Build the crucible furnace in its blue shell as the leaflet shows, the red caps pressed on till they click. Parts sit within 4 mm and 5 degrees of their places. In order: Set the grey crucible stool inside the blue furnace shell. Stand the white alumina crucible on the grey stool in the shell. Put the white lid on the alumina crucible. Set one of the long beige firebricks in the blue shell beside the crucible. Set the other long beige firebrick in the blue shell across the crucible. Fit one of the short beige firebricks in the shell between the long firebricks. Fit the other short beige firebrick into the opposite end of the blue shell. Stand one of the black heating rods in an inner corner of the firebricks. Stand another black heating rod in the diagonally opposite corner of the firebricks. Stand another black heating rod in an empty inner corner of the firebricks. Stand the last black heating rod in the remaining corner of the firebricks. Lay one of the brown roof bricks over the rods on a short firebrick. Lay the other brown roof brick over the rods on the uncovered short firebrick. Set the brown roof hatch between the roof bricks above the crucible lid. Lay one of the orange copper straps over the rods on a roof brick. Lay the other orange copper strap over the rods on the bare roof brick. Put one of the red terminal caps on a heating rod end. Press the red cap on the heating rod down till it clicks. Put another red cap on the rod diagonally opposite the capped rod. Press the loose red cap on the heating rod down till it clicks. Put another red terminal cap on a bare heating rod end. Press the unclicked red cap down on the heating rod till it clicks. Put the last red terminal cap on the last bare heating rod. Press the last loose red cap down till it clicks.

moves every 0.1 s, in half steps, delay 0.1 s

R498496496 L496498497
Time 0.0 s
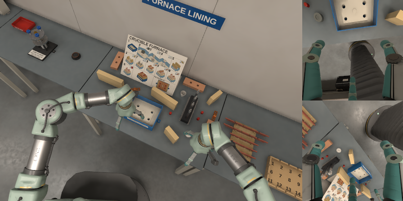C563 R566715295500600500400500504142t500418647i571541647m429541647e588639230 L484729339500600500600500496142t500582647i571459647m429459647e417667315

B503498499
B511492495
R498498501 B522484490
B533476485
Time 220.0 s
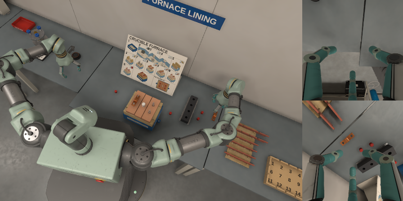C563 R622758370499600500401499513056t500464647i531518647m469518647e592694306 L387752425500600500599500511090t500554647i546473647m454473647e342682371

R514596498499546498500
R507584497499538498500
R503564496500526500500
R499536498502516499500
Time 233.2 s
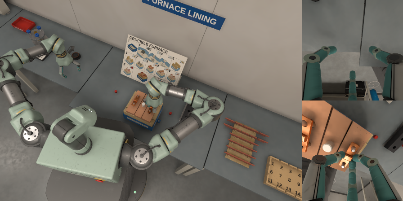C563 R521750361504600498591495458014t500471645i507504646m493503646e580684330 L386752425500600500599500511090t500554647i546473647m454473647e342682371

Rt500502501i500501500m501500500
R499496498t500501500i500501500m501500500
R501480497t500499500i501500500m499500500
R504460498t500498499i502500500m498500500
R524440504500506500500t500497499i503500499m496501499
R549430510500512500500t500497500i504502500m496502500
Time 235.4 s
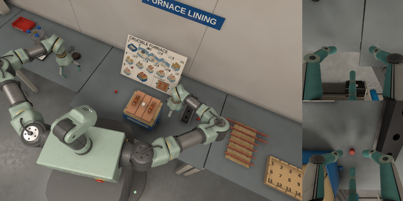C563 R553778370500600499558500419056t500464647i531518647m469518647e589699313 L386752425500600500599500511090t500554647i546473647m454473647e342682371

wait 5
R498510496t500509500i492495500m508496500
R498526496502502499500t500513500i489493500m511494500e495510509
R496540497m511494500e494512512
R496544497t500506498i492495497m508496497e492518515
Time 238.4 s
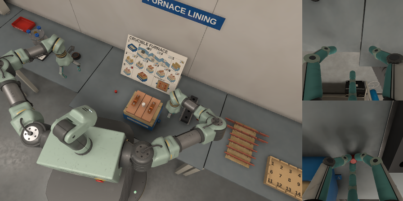C563 R552788370500600500557500418011t500489646i512507646m487508645e588703315 L386752425500600500599500511090t500554647i546473647m454473647e342682371

R499454498
R496422497
R494394496
R483374493
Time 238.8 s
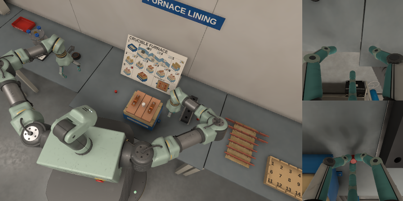C563 R552782370500600500557500418011t500489646i512507646m487508646e589701314 L386752425500600500599500511090t500554647i546473647m454473647e342682371

R473364486
R457362480
R442368472
R421384465
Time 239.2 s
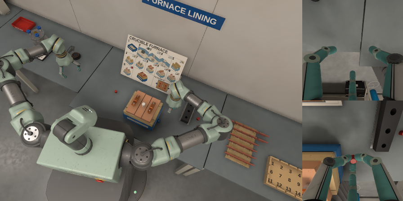C563 R549762368500600501557501418011t500489646i512507646m487508646e590692312 L386752425500600500599500511090t500554647i546473647m454473647e342682371

R404402457
R388424451
R382440448
R389454449
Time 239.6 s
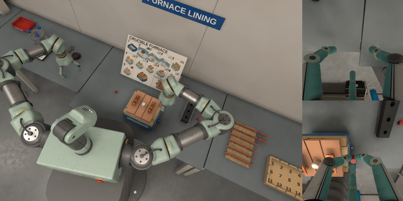C563 R535746363500600501557501418011t500489646i512507646m487508646e588685316 L386752425500600500599500511090t500554647i546473647m454473647e342682371

R403466455
R424480466e463486557
R443492474
R465498483
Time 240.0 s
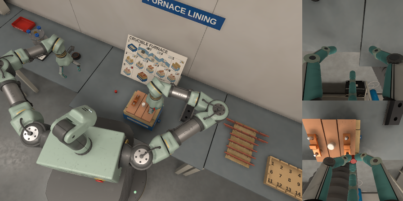C563 R518740356500600501557500418011t500489646i512507646m487508646e582682327 L386752425500600500599500511090t500554647i546473647m454473647e342682371

hold
hold
hold
Rt500518489i473487481m525487483
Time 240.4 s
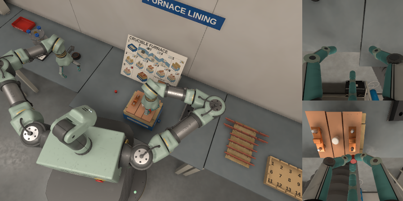C563 R514739354500600500557500418011t500489646i512507646m487508646e580681330 L386752425500600500599500511090t500554647i546473647m454473647e342682371

hold
hold
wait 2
R503508505502500499500
R504516513
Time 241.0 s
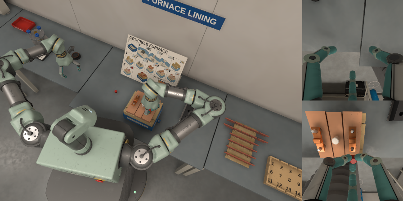C563 R514740354500600500557500418011t500489646i512507646m487508646e580681330 L386752425500600500599500511090t500554647i546473647m454473647e342682371

R504522518504500498500
R503524516
R503522510
R502520504
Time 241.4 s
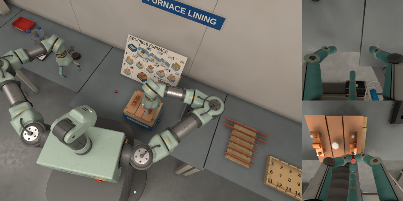C563 R515743357501600502557501418011t500489646i512507646m487508646e580683331 L386752425500600500599500511090t500554647i546473647m454473647e342682371

R500520500
R499520498
R499516498
hold
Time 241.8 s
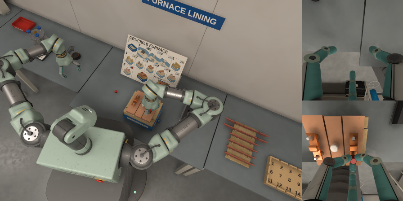C563 R515747357501600502557501418011t500489646i512508646m487508646e580685331 L386752425500600500599500511090t500554647i546473647m454473647e342682371

hold
hold
hold
Rt500509496i485493492m514493493
Rt500501500i499500500m501500500
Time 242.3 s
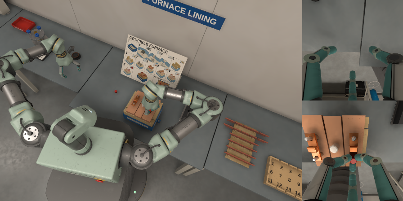C563 R515748357501600502557501418011t500489646i512508646m487508646e580686331 L386752425500600500599500511090t500554647i546473647m454473647e342682371

Rt500499500i501501500m499501500
Rt500498500i502501500m498501500
Rt500496499i503501499m497501499
Rt500491500i506503500m494503500
Rt500491500m493504500
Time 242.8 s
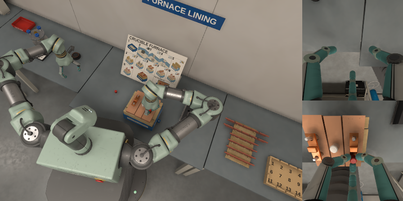C563 R515748358501600502557501418017t500486646i515509647m484509646e580686331 L386752425500600500599500511090t500554647i546473647m454473647e342682371

Rm497502500
Rm499500500
Rm501499501
R501494497
R501484497
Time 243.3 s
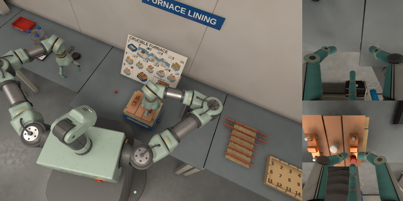C563 R515748357501600502557501418031t500477646i520512647m479512646e580686331 L386752425500600500599500511090t500554647i546473647m454473647e342682371

R500476496
R501470493498500501500
R501474493496500502500
R501482493
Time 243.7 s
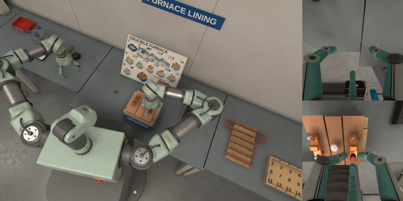C563 R515745357501600502557501418031t500477646i520512647m480512647e580684331 L386752425500600500599500511090t500554647i546473647m454473647e342682371

hold
hold
hold
Rt500503501i496497500m504498500
Rt500504501i495497500m505497500
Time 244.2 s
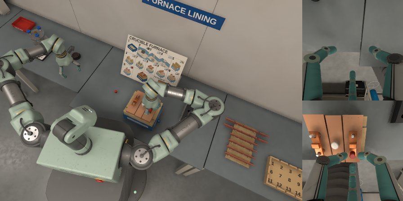C563 R515743357500600500557500418031t500477646i520512647m480512647e580683331 L386752425500600500599500511090t500554647i546473647m454473647e342682371

Rt500505500m505497500
Rt500506500i495497500m505497500
Rt500506500i495497500m505497500
Rt500505500i495497500m505497500
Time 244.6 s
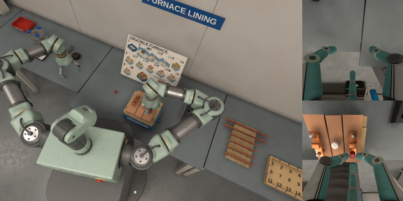C563 R515743357500600500557500418019t500482647i515509647m485509647e580683331 L386752425500600500599500511090t500554647i546473647m454473647e342682371

Rt500506500i495497500m505497500
Rt500506500i495497500m506497500
Rt500506499i495497499m506497499
Rt500506499i494497499m506497499
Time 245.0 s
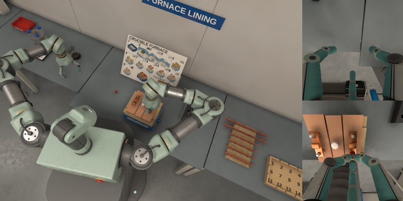C563 R515743357500600500557500418006t500489647i510505647m491505647e580683331 L386752425500600500599500511090t500554647i546473647m454473647e342682371

Rt500503499i496498498m504497498
R502500499t500504498i495497497m505497497
R502506499t500504498i494497497m506496497
R501512497
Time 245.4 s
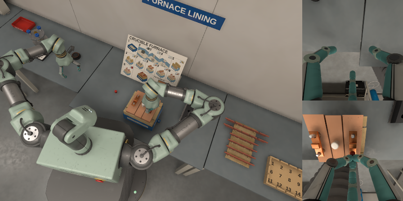C563 R515743357500600500557500418000t500492647i507504647m494504647e580683331 L386752425500600500599500511090t500554647i546473647m454473647e342682371

R501518497
R503522496
R503528496m505497497
R505530496
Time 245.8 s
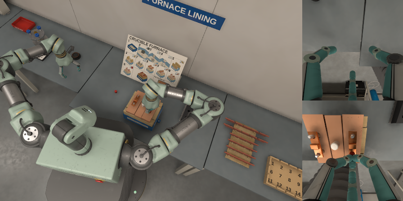C563 R515744357500600501557501418000t500492647i507503646m494503647e580684331 L386752425500600500599500511090t500554647i546473647m454473647e342682371

R505534496t500507497i492497496m508496496
hold
hold
R505534497
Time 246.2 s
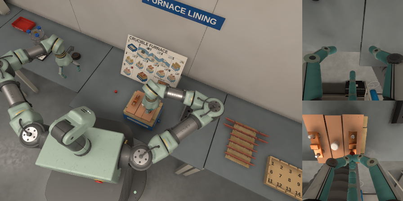C563 R515745357500600502557501418000t500492647i507503646m494503646e580684330 L386752425500600500599500511090t500554647i546473647m454473647e342682371

R505532496
R503522496
R502510495
R501500497
R501494497
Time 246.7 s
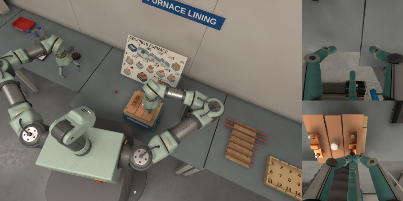C563 R515744357500600501557501418000t500492647i507503646m494503646e580684330 L386752425500600500599500511090t500554647i546473647m454473647e342682371

R499492498
Rt500507496i491495495m509495495
Rt500508496i490495495m510494494
Ri489494494m511494493
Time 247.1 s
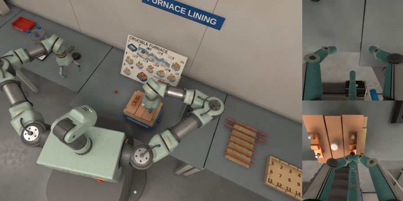C563 R515744357500600500557500418000t500493647i506504647m494503647e580684331 L386752425500600500599500511090t500554647i546473647m454473647e342682371

R500496496t500509495i488493493m512493492
Rt500510495i487493492m513492492
Rt500508495i489494493m511494493
Rt500499498i498499497m502499497
Rt500489499i509505499m491505499
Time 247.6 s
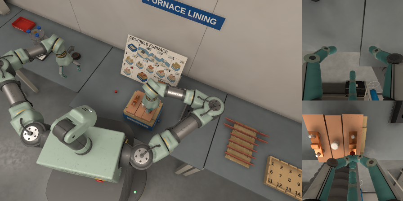C563 R515744357500600500557500418000t500493646i506503647m494503647e580684331 L386752425500600500599500511090t500554647i546473647m454473647e342682371

Rt500487500i512507500m488507500
hold
Rt500495501i506504501
hold
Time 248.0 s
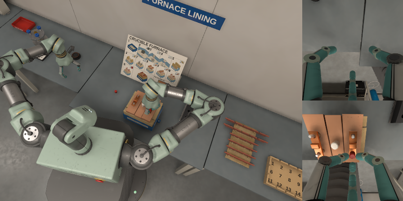C563 R515744357500600500557500418022t500480646i517509646m484509646e580684331 L386752425500600500599500511090t500554647i546473647m454473647e342682371

hold
R499504498
R499512498
R499520498
R501522497
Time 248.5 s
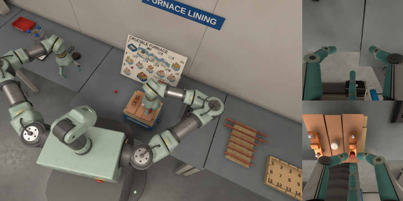C563 R515744357500600500557500418025t500479647i518510646m482510647e580684331 L386752425500600500599500511090t500554647i546473647m454473647e342682371

R501518497
hold
hold
hold
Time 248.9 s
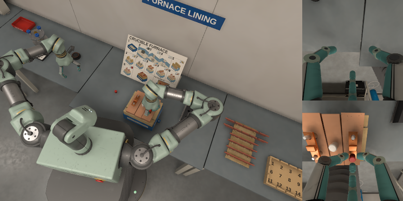C563 R515748357500600500557500418025t500479647i518510646m482510647e580686331 L386752425500600500599500511090t500554647i546473647m454473647e342682371

hold
Rt500505500i496498500m504498500
hold
Rt500505500i496498500m504498500
Rt500505500i496498500m505497500
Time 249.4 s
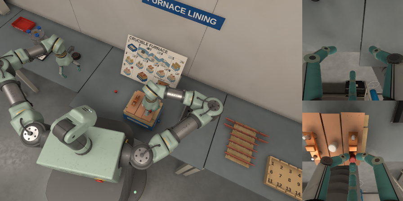C563 R515748357500600500557500418018t500484647i515509647m485509647e580686331 L386752425500600500599500511090t500554647i546473647m454473647e342682371

Rt500501500i496497500
Rt500501500i499499500m501499500
Rt500509496i490494494m510494494
Rt500517491i480489487m520489487
Rt500522487i474485481m526485481
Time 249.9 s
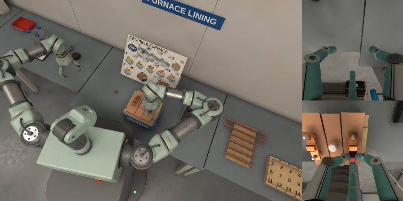C563 R515748357500600500557500418014t500485647i513508647m487507647e580686331 L386752425500600500599500511090t500554647i546473647m454473647e342682371

hold
hold
Rm525486482
R501494497
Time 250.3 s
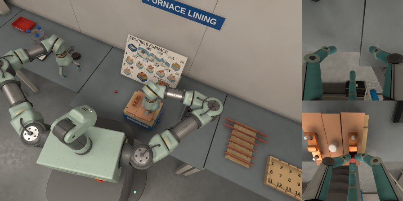C563 R515748357500600500557500418012t500487646i512507646m488507646e580686331 L386752425500600500599500511090t500554647i546473647m454473647e342682371

R501486497
R499482498
hold
R499490498
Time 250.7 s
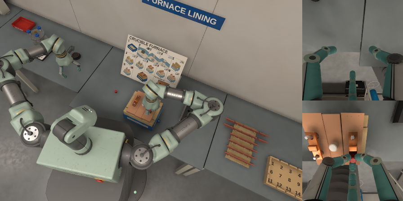C563 R515747357500600500557500418012t500487646i513507646m488507646e580686331 L386752425500600500599500511090t500554647i546473647m454473647e342682371

hold
hold
hold
R500506500t500510495i486492492m514493492
R500514500t500499500i499500500m501500500
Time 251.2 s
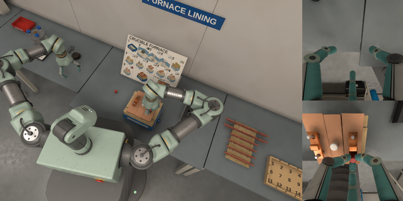C563 R515746357500600500557500418012t500487646i513507646m488507646e580685331 L386752425500600500599500511090t500554647i546473647m454473647e342682371

Rt500499500i501501500m499501500
R499504498t500498500i502501500m498501500
R502480499t500497499i503502499m497501499
R513462498500502500500t500493500i506503500m493504500
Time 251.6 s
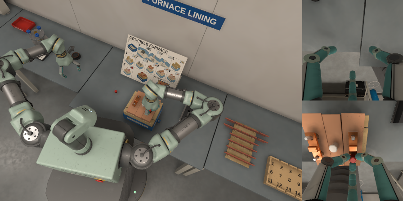C563 R515748357500600500557500418017t500484646i515509647m486508647e580686331 L386752425500600500599500511090t500554647i546473647m454473647e342682371

R547458506500512500500t500493500
R586466512500522500500m496503500
R612484515500534500500
R621496517500542500500
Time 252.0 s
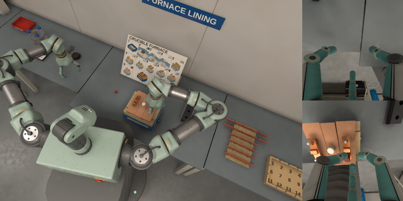C563 R522742358500600500551500414030t500477646i520511647m480511646e583683326 L386752425500600500599500511090t500554647i546473647m454473647e342682371

R617504517500548500500
R610508516499550498500
R603508515499550498500
R598508515499550498500
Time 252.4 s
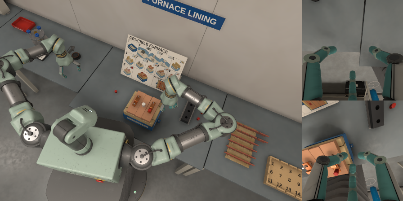C563 R541743361500600500528500404031t500477646i520511647m480512646e590685312 L386752425500600500599500511090t500554647i546473647m454473647e342682371

R595506514502550499500
R595506514502550499500
R593506513502550499500
R594506515499550498500
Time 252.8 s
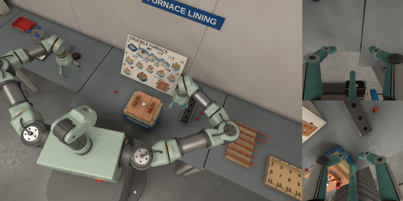C563 R556744364500600500501500400031t500477646i520511647m480512646e593686304 L386752425500600500599500511090t500554647i546473647m454473647e342682371

R593506513499550498500
R594506515499550498500
R595508514500550500500e502500490
R601508516502550499500
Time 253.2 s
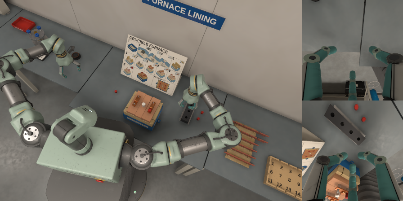C563 R571746367500600499473499404031t500477646i520511647m480512646e594688300 L386752425500600500599500511090t500554647i546473647m454473647e342682371

R607508515502550499500
R612510517502548499500
R617524517499546498500
R615542518499540498500
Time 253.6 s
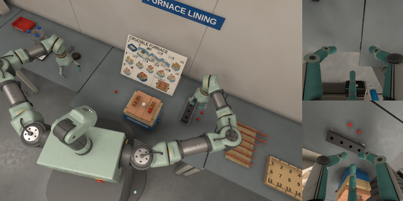C563 R589748370499600500448499415031t500477646i520511647m480512646e594688299 L386752425500600500599500511090t500554647i546473647m454473647e342682371

R599574517499528498500
R579600511
R552618506
R532620502
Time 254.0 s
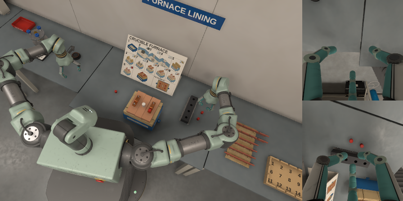C563 R604760372499600499436499423031t500477646i520511647m480512646e593692303 L387752425500600500599500511090t500554647i546473647m454473647e342682371

R513602500
R506578499
R499546498
hold
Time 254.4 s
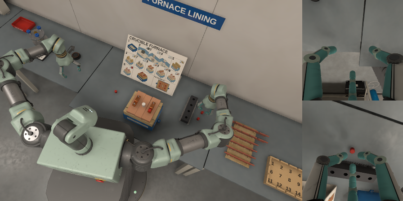C563 R608776373500600499436499424031t500477646i520511647m480512646e592699306 L387752425500600500599500511090t500554647i546473647m454473647e342682371

R497504499502500499500
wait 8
R496496497
hold
hold
R497496499
